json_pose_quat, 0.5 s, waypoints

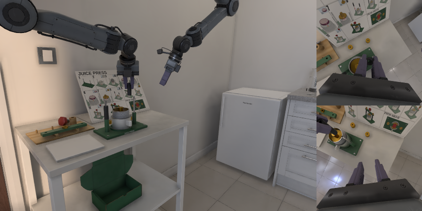R 196 -234 218, 35 23 -91, 57 -83 0, 34. L 251 -54 212, 38 -33 -87, -66 -76 0, 19. Base. Camera -475 495 334, 68 -70 -24, -72 -70 1
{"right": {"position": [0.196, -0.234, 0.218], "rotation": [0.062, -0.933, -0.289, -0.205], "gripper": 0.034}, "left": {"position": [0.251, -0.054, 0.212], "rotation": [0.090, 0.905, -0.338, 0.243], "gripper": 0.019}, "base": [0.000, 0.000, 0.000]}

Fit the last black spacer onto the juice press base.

{"right": {"position": [0.196, -0.234, 0.217], "rotation": [0.062, -0.934, -0.286, -0.206]}, "left": {"position": [0.236, -0.068, 0.214], "rotation": [0.093, 0.900, -0.349, 0.242], "gripper": 0.000}, "base": [0.000, 0.000, -0.001]}
